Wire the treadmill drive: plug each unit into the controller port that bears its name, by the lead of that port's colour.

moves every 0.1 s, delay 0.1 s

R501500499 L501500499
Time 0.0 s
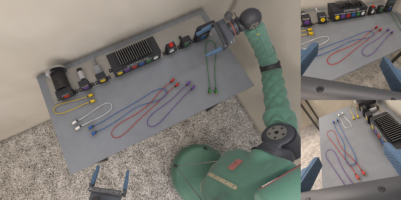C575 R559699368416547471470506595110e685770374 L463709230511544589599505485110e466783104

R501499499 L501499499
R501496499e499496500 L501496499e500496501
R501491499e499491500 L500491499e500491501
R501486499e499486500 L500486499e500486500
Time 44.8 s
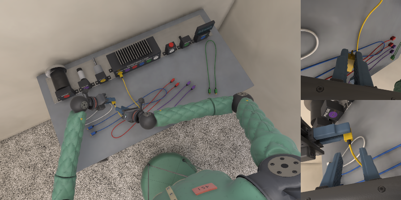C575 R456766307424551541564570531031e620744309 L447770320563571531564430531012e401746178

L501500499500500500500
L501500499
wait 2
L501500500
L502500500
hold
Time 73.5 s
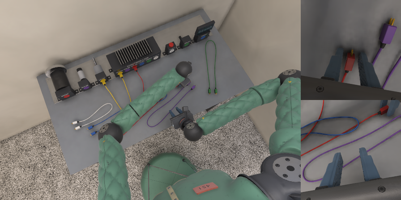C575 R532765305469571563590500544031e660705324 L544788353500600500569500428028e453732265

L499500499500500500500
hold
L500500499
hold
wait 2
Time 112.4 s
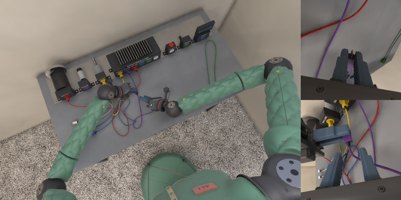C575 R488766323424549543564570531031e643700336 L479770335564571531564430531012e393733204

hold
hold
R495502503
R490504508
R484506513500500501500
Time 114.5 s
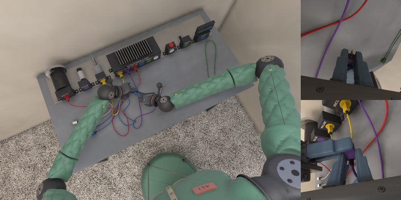C575 R479770331424549543563571531017e635702339 L479770335564571531564429531012e393733204

R500500499 L500500499500500500500
hold
hold
hold
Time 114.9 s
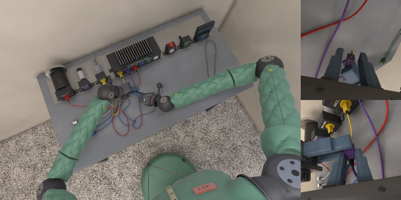C575 R479770331424549543563571531017e635702339 L479770335563571531564429531028e393733204

L498497498
L492492495
L482487490
L471485484
R495501499501500498500 L462487478
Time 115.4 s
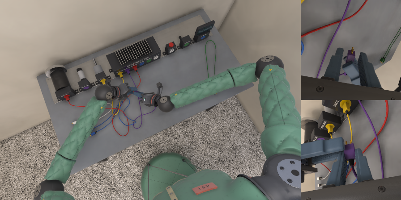C575 R479770331424549543563571531017e635702339 L474767333563571531564429531028e388730199

R487502498502501496500 L454493472
R474503497504501492500 L449497469500500500500
R461504495505500488500 L449500469
R450504494507500485500 L449500469
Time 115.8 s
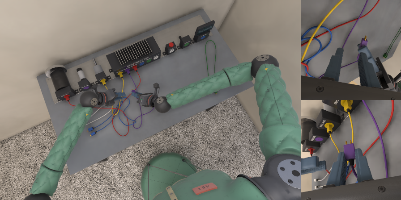C575 R471771331428553545568565534017e620702343 L455764321563571531564430531028e379723183

R446505495507500484500e418494517 L451499469
R445505494508500483500e414492513 L450499469
R445505494508500482500e413491507 L450499469
R447505494507501483500e416493500 L451499470
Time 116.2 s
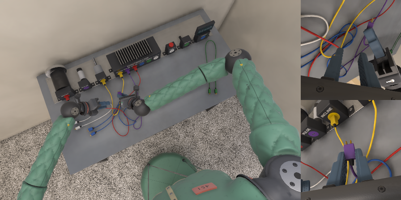C575 R449773328441562552581543540017e587699347 L435763308563571531564429531028e371714167

R446504495507501483500 L451499470
R447504495508500483500 L451499470
R447504495508500483500 L452499470
R451505498507500485500 L452499470
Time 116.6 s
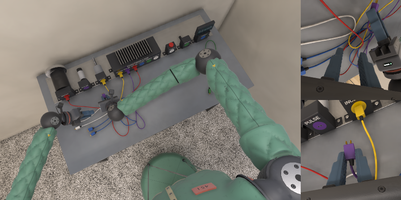C575 R426775325457568559588518543017e554696342 L414763295563571531563429531028e367704153

R456507503506500488500 L453500470
R468510510504500492500 L460499475
R479511517502500496500 L470499481
R488510519 L482499488
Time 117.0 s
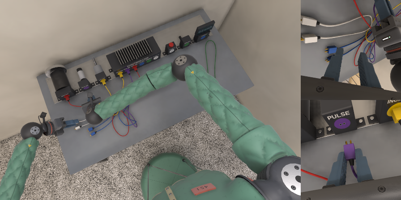C575 R409779327468569565590500544017e535696334 L396763284564571531563429531028e365696143

R494506514 L493500495
R497503507 L499500498
R500501503
hold
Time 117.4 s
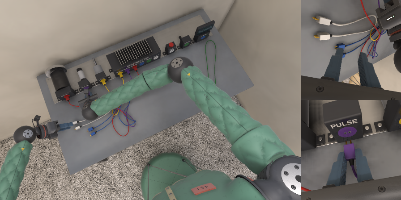C575 R406781332468569565590500544017e534696334 L392762281564571531563429531028e364695142

R501499500
hold
hold
hold
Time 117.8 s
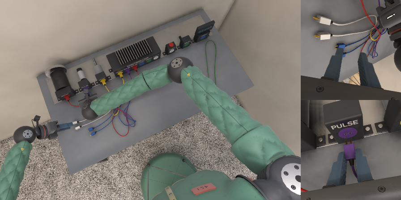C575 R406781332468569565590500544017e534696334 L393762281563571531563429531028e364695142

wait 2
R503500500 L502500500
hold
R502499500
hold
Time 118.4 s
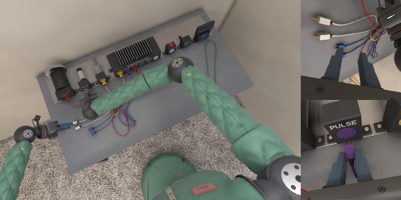C575 R406781333468569565590500544017e535696334 L393763282563571531564429531028e364695142

hold
R500499502
R499497505e496495500
R498497507
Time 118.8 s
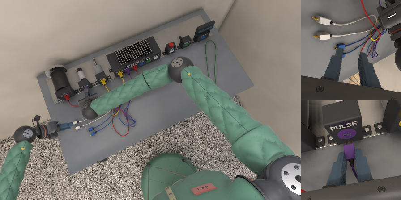C575 R406781334468569565590500544017e534695334 L393763281563571531564429531028e364695142

R498498507
R498500507 L502500500
R498500507500500500500
R497500508
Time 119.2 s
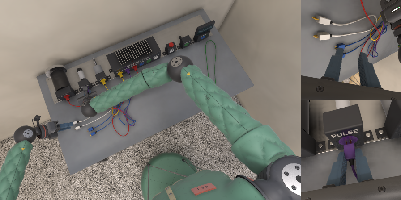C575 R405780336469569565590500544017e534694334 L393763282563571531564429531028e364695142

R497500510
R496501511
R496501511
R497501510
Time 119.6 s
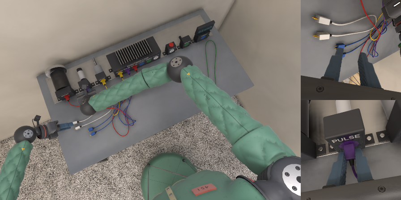C575 R404780338469570564590499544017e533694334 L393762281563571531564429531028e364695142

R497501509
R499500504
R502500499
R502499498
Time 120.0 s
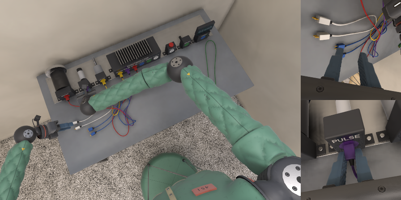C575 R404780338469570564590500544017e533694334 L393763282564571531563429531028e364695142

R502499498
hold
hold
R502499498500500500514
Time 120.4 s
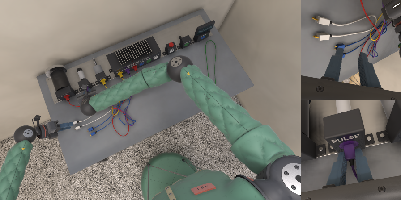C575 R404780338468569565590500544017e533694334 L393763282563571531564429531028e364695142

hold
hold
hold
R502499499
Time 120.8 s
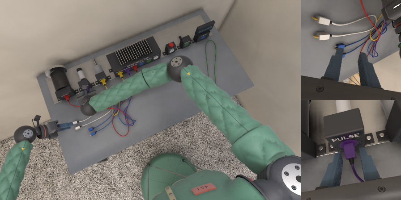C575 R404780337468569565590500544031e534694334 L393762282563571531564429531028e364695142

R504494494
R507487487
R511479477
R515474469
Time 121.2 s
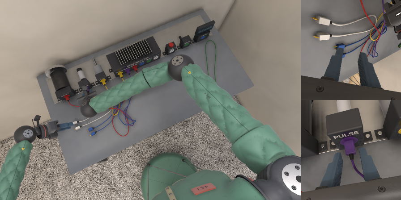C575 R406775332468569565590500544031e535693336 L393763282564571531563429531028e364695142

R519472463
R523474462500500501500e507492507
R531480470499500503500
R539487483497500504500
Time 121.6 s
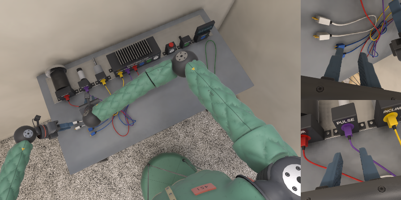C575 R416765318467569564590502544031e540689340 L393763282564571531563429531028e364695142

R548495497496501506500
R554500506495501508500
R558503511495500510500
R557502513495500510500
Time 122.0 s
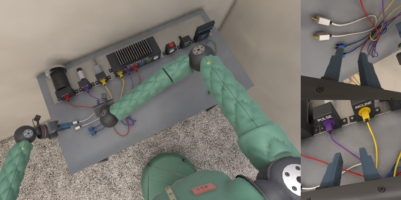C575 R437764320460569560589514543031e564691347 L393762282563571531564429531028e364695142

R557502513495500509500e570499510
R556503512495500509500e569497507
R555502512495500509500
R554502511495500509500
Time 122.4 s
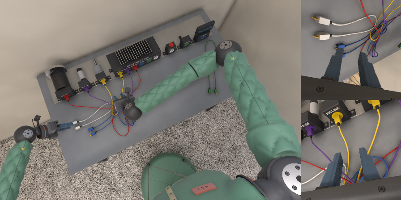C575 R459765326451568554586529542031e593690351 L393763282564571531563429531028e364695142

R545500510496499508500
R534502507497499506500
R518501504499500503500
R506501501
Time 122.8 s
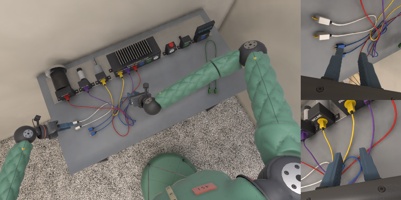C575 R473765329445566551583538541031e613690350 L393762282563571531564429531028e364695142

hold
hold
hold
B500493500
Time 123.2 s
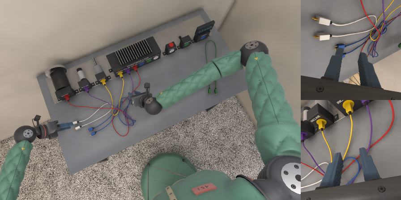C575 R474765329445566551583538541031e613690350 L393763282564571531564429531028e364695142

B500480500
B499465501
B499453501
B499445501
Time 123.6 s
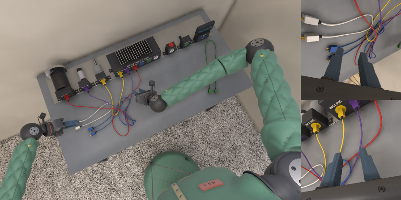C575 R485765335445566551583538540031e625690355 L404763287564571531563429531028e376695148

B499440500
B499438500
B499442500
B499448500
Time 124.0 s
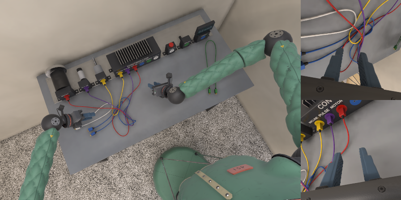C575 R507765346445566551583538541031e646690366 L426762298563571531563429531028e398695158

B499458500
B499471500
R499500499500500500500 B500486499
hold
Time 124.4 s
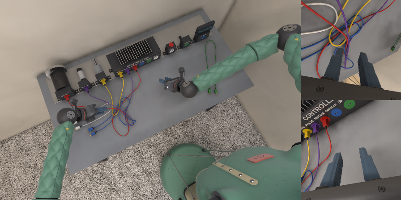C575 R519765352445566551583538541031e657690372 L438762304563571531564430531028e409695164

hold
hold
hold
hold
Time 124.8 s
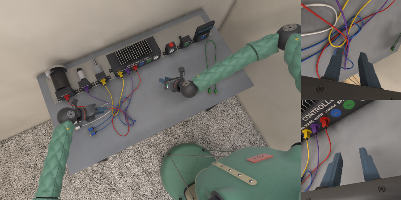C575 R518765352445566551583538541031e658690372 L438763304564571531563429531028e409695164

R502500499
hold
hold
hold
